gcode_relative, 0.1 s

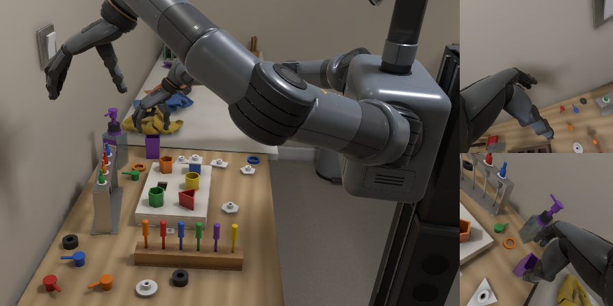R 692 -354 125, 0 -1 -100, 92 38 0, 69, tips 17 4 124, 27 89 125, 6 90 125, -13 40 66. L 639 200 462, 1 0 -100, -94 -34 0, 96, tips 17 13 122, 29 -106 123, 6 -107 125, -18 -107 121. Base. Camera 278 961 764, 10 -88 -47, -99 -14 6

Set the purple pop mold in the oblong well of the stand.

T1 G91 G1 X1.9 Y-3.0 Z-5.2 A0.1 B-0.2 C-2.2 S69.2
